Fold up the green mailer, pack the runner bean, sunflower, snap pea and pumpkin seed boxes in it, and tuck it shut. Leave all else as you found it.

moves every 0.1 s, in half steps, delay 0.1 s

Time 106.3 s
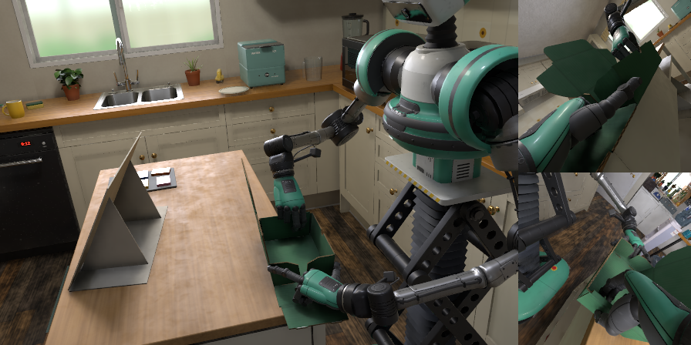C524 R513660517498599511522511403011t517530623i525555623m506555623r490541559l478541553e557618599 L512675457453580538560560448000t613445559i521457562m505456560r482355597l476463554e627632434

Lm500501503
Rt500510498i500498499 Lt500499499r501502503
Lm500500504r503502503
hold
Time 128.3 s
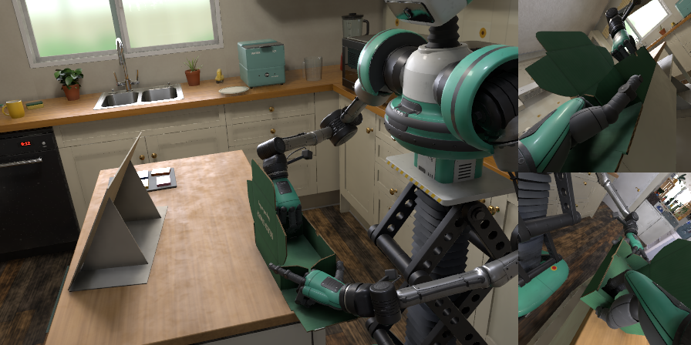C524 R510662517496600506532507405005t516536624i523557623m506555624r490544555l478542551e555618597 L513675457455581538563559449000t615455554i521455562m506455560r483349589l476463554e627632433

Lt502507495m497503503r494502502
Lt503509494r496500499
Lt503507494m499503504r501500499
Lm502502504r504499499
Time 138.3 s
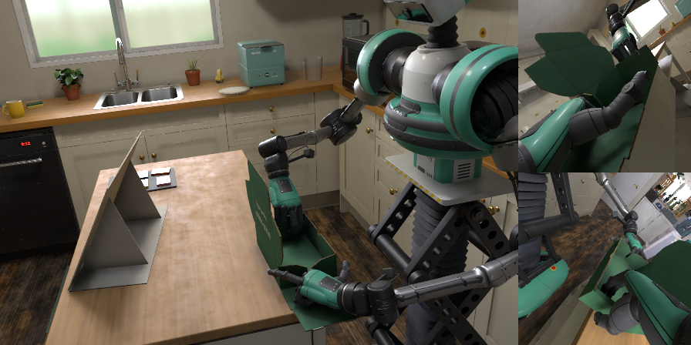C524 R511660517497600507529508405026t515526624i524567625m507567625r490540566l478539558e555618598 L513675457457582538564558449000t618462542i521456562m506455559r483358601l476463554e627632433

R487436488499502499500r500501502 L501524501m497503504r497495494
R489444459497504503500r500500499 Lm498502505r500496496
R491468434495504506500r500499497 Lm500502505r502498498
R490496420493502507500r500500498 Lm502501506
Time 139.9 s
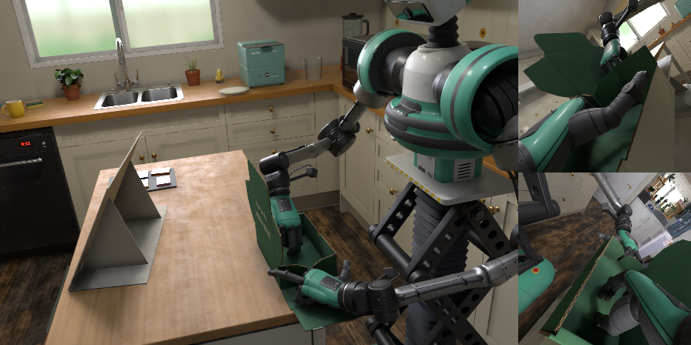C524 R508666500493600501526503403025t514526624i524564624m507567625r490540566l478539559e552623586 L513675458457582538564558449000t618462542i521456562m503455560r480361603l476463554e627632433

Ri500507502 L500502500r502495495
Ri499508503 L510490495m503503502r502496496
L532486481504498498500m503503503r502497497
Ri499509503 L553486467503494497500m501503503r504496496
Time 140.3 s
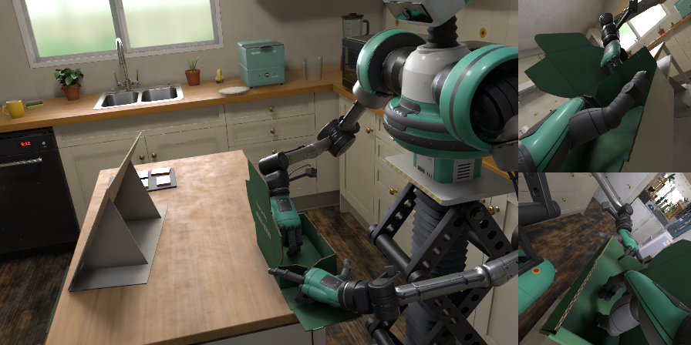C524 R508666499493600501526503404025t514526624i524564624m507567625r490540566l478539559e552623586 L515674457458582538565557449000t618462542i521456563m507459562r481356598l476463554e631631432

Rt502501500i500511503 L562490460501494496500m499501502r504497496
L568488457500494497500m498500501r501500500
Ri500512503 L576480451m498499500r499501501
Ri500513503 L583482449504498504500r498502502
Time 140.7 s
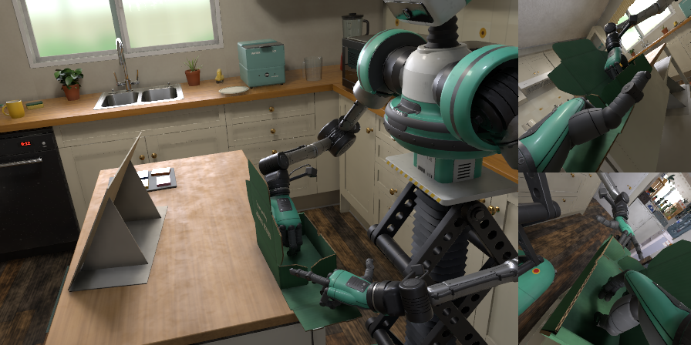C524 R508666500493600501526502404024t516526624i523564624m507567625r490540566l478539559e552623586 L530670448458583537568556453000t618462542i521456563m506460564r484353595l476463554e645623431

Ri500514503 L589504452512498511500
L588530456519496518500r499501501
Rt499500500i500515503 L584550461523494525500e511500544
Ri501516503 L571560474523492528500e495508523
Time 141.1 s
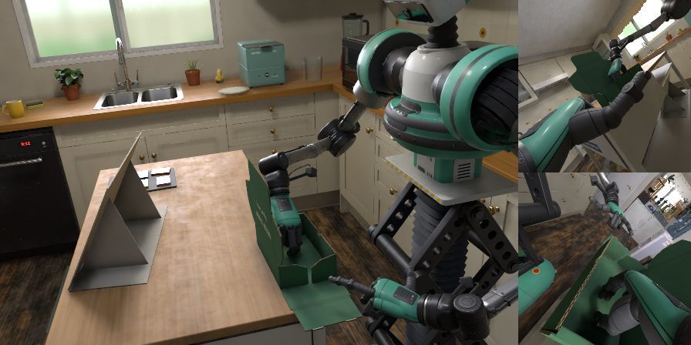C524 R508666500493600501526502404024t516527624i523564625m507567625r490540566l478539559e552623587 L549672438449574543563567460000t618462542i521456563m505460564r483355597l476463554e653619440

L551562496522490526500e486514509
Ri501516503 L530556512518492519500e482516502
Ri501517503 L516540512510494512500e483514503
Ri501518503 L506522508506498505500
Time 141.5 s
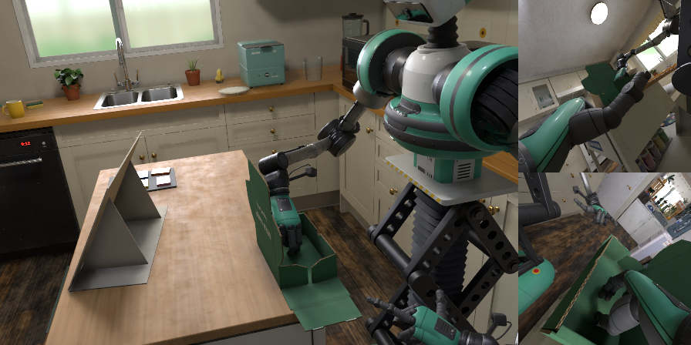C524 R508666500493600501526502404024t515527624i523564625m507567625r490540566l478539559e552623587 L560683437435557549552581475000t618462542i521456563m505460564r482355597l476463554e650622441

L502512504503500503500
Ri501518502
Ri501519502
hold
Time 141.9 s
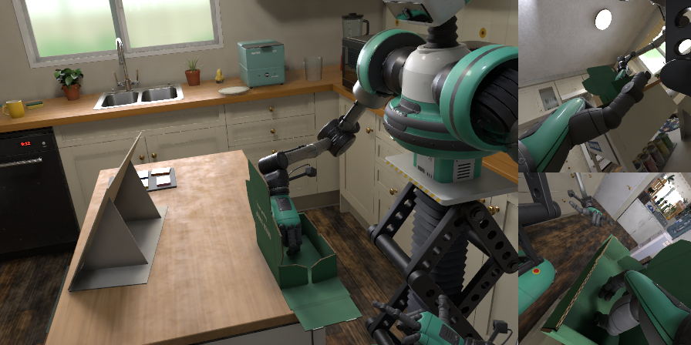C524 R508666500493600501526502404025t515527624i524566625m507567625r490540566l478539559e552623587 L561685438433555550550583477000t618462542i521456563m505460564r482355597l476463554e649623442

Ri500519503
hold
Ri500519503
Ri501520503 L496502499
L494502497
hold
Ri501521502
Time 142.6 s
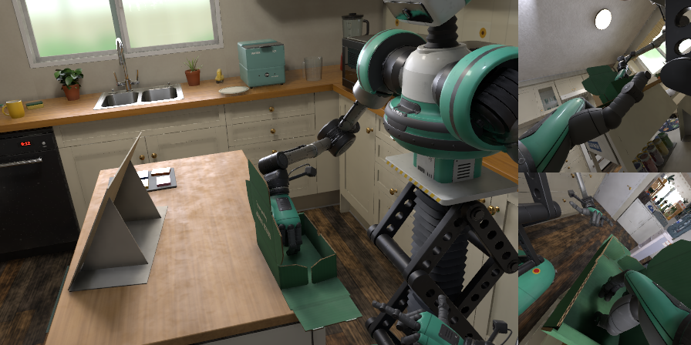C524 R508666500493600501526502404025t515526624i524566625m507567625r490540566l478539559e552623587 L560685438433555550550583476000t618462542i521456563m505460564r482355597l476463554e649623442

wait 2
Lt500501501i500501502
Ri500521502 Lt498512518i499507519m500501508r500505505
Ri500522502 Lt483529545i500496547m500494534r501536522l500500501
Lt456540564i502462560m500469555r505584512l501499502
Lt425538561i503436543m500436551r507597471l502499504
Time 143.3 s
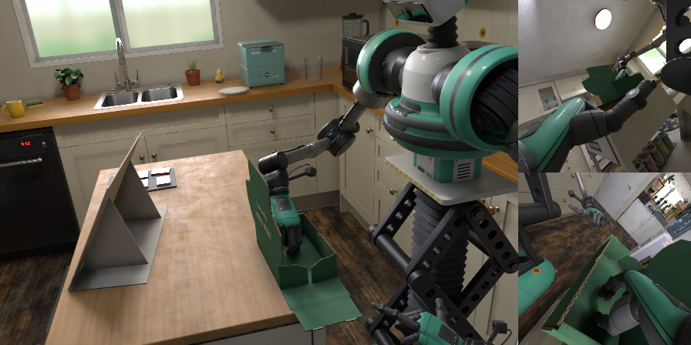C524 R508666500493600501526502404025t515526624i523566625m507567625r490540566l478539559e552623587 L560685438433555550550583476004t611481572i520461596m506461585r483375613l476463555e649623442

Ri501522502 Lt413524538i502448517m501439528r506568450l502499504
Li501471499r503524458l501499503
Li501487497m501486499l501499502
Ri501523502 Lt491501500m500495500r500500494
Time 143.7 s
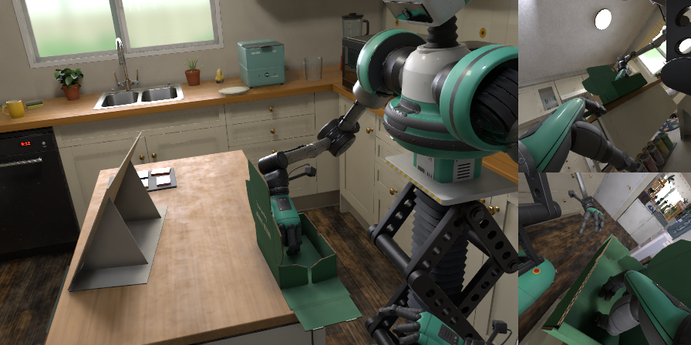C524 R508666500493600501526502404025t515526624i524566625m507567625r490540566l478539559e552623587 L560685438433555550550583476096t526512623i523402626m506398625r490460572l478462559e649623442

Lt496501500
Lm500499500r500500498
Lr500500499
L496502499t499498501i500504501m500502500
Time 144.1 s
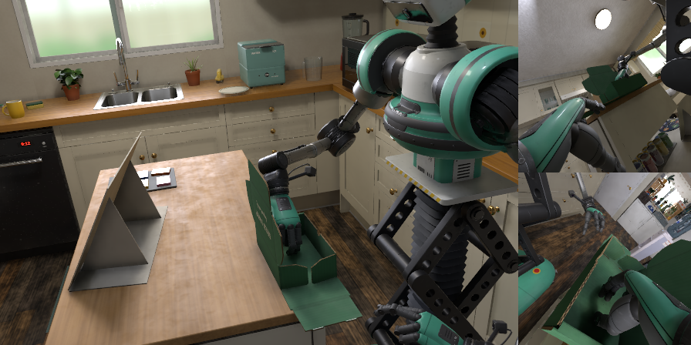C524 R508666500493600501526502404026t515526624i524567625m507567625r490540566l478539559e552623587 L560685438433555550550583476096t515513623i524394624m506394625r490460567l479461560e649623442

L476512502500502500500t500493502i500510501m500507500
L452526510500506500500t500488501i500514501m500512500
Ri501523502 L438532513499508499500t500487501i500512500m500512500
L437532512499508499500t500488500i500511500m500512500
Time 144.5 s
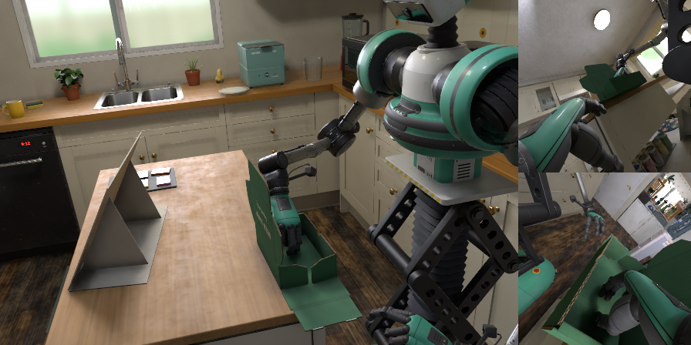C524 R508666500493600501526502404026t515526624i524567625m507567625r490540566l478539559e552623587 L553689440434555552549583474080t515501625i524408625m506404625r490460567l479461560e642627440

L436512501499506499500t500489500i500512500m500512500
L437484491496506496500t500488500i500512500m500512500
L456454489494504492500t500488500i500510500m500512500e513490477
L480430495494504489500t500490500i500505500m500505500
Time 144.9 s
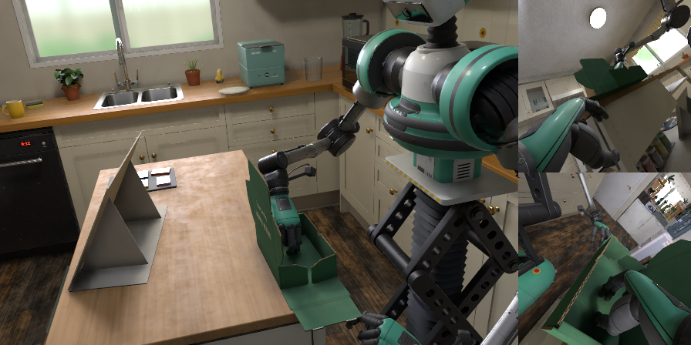C524 R508666500493600501526502404026t515526624i524567625m507567625r490540566l478539559e552623587 L541687440438558553550581470052t515488625i524422625m506419625r490460567l479461560e637629436

L494420503491502486500t500497500i500503500m500505500
Ri501524502 L493418510488498483500t500498500m500503500
L489426517485498481500t500497499i500503499r500499499l500500499
L487440523484500479500t500488498i499507499m500506499r500500497l500500498e538456459
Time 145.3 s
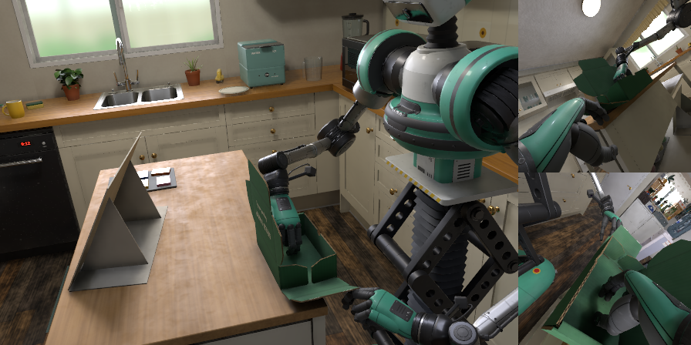C524 R508666500493600501526502404026t515526624i524567625m507567625r490540566l478539559e552623587 L540670442446570547560571463043t515483624i524425625m506425625r490460566l479461560e649621432

L481458535484506479500t500499500i500499500m500499500r500500499l500499500
L475472545487512479500i500498500l500500501
L469480550488516483500i501495501r500500501
L468478552487522488500m500499500
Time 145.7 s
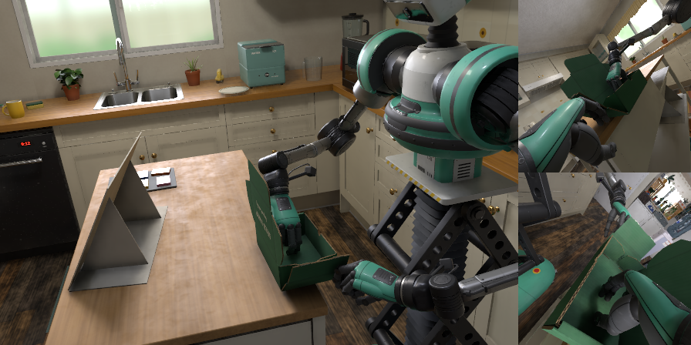C524 R508666500493600501526502404026t515526624i524567625m507567625r490540566l478539559e552623587 L538664450459580543566559453040t515480624i523426625m506425625r490460565l478461560e650615422

L469456536484526488500
L474432516483528486500i500498500
L475422509481530485500
L473426511480530486500
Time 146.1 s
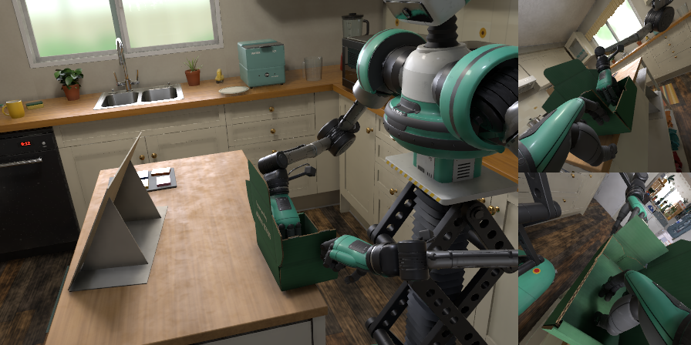C524 R508666500493600501526502404026t515526624i524567625m507567625r490540566l478539559e552623587 L533653457474589539559546434041t515482624i524425626m506424625r490460566l478461560e639612405

L474456516480528489500
L474490522480528489500
L474512525480526489500
Ri500524501 L474520528480524489500
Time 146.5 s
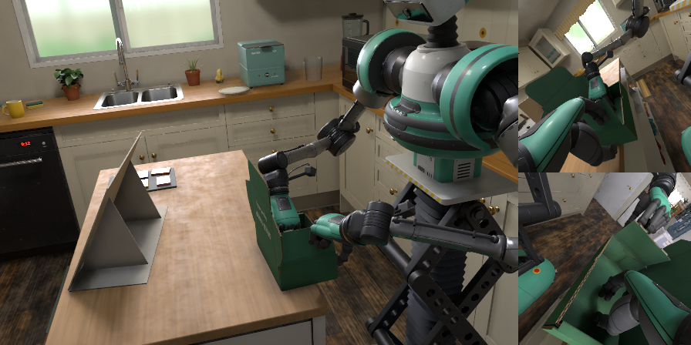C524 R508666500493600501526503404026t515526624i524567625m507567625r490540566l478539559e552623587 L529646461490596526544528414041t515482624i523427625m506425625r490460566l478461560e616610394

L480526525480520492500
L482530519480518495500i501495501
Ri501524502 L484532517481516496500
L486534517481514496500i501496501
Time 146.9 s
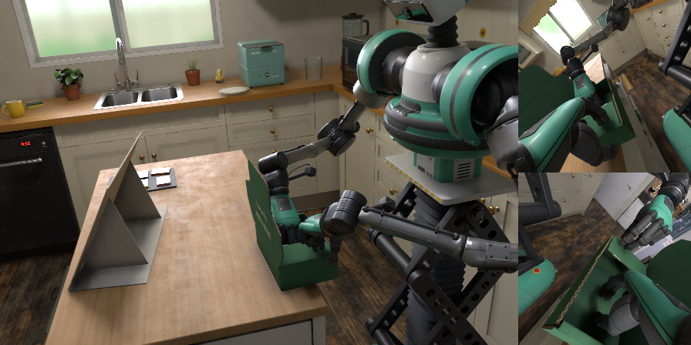C524 R508666500493600501526503404026t515526624i523568625m507567625r490540566l478539559e552623587 L526651466497599512532512406041t515482624i524423626m506427624r490460566l478461560e604614397

L488536516481514496500i500501500m500497502
Ri501523502 L488538516481514496500
Ri501522502 L490528510489510498500
L494514503i499501500
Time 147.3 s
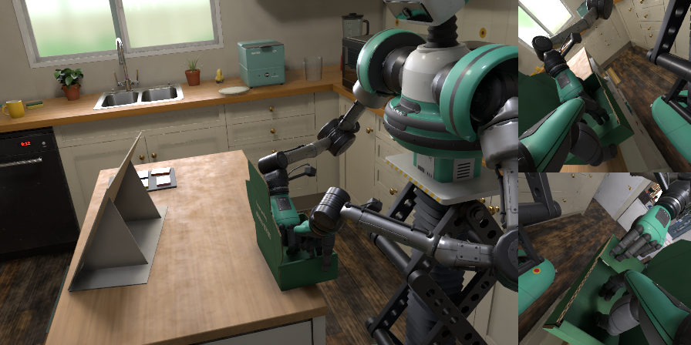C524 R508666500493600501526502404026t515526624i524568625m507567625r490540566l478539559e552623587 L524657469499600500523500403043t515482624i524424626m506423626r490460566l478461560e596617400

Li499501500
Ri501521502 Li499502500m501501500
Lt500498500i500501500
L494508497493498496500t500495500m500501500
Ri501520503 L491512497483500495500
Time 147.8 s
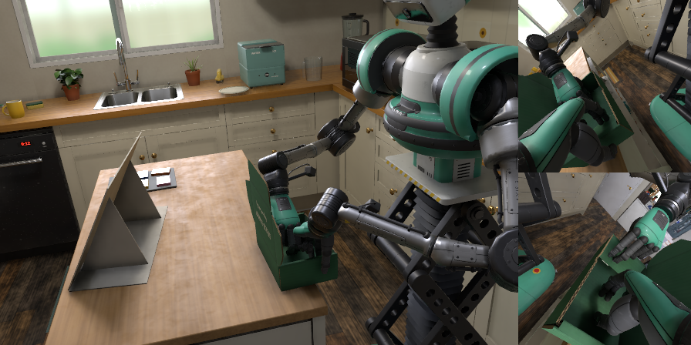C524 R508666500493600501526502404026t515526624i524568625m507567625r490540566l478539559e552623587 L524658469500600500523500403042t515481624i524424626m507423626r490460566l478461560e595617401

L490514499479500494500t500495500
Ri500520503 L493514502479500494500t500496500
L496514499480500495500t500496500
L497512497483500495500t500496500
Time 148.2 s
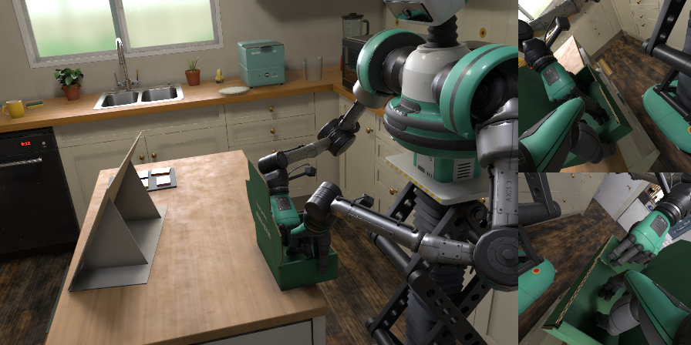C524 R508666500493600500526502404026t515526624i524567626m507567625r490540566l478539559e552623587 L524660469504599484523484404036t516475625i524424626m506423626r490460566l478461560e589618404

L498508496489500498500t499496500
Ri501521501 L497504494493500499500t499496500
L498502493t500498499i500503499m500503499
L497502492t501494498i500505499m500505498r500499499l501500499
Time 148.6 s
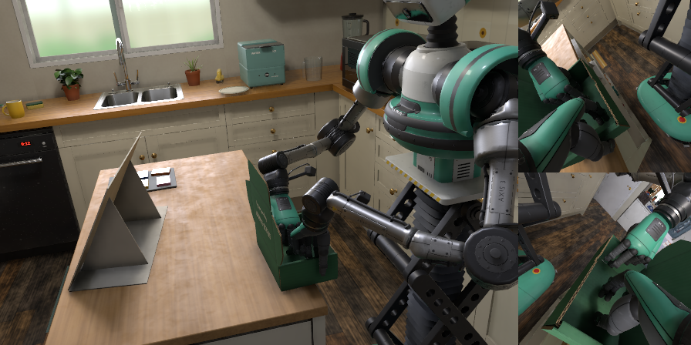C524 R508666500493600501526502404026t515526624i524567626m507567625r490540566l478539559e552623587 L524661468505597476523476406032t515471625i524424626m506424626r490460566l478461560e588618404

L498502490r500499498l501500498
L498502490m500504499
Ri501521502 L498502490i499504500r500500498l500499498
Lt500499500
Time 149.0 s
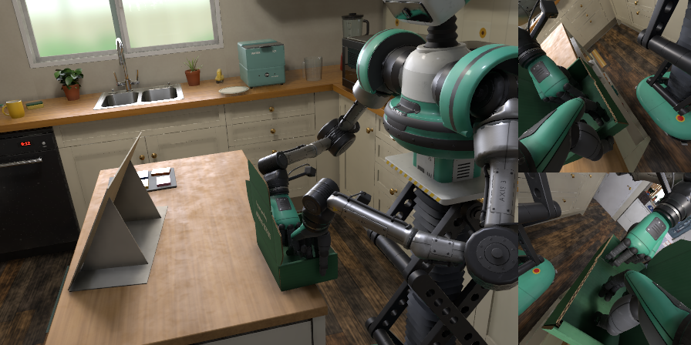C524 R508666500493600500526502404026t515526624i524568625m507567625r490540566l478539559e552623587 L524661467505597476522476406026t516467623i524426625m506427624r490459564l479461558e588617404

L498502493
Ri501519502 L500502492
hold
Ri501518502 Lt500498500
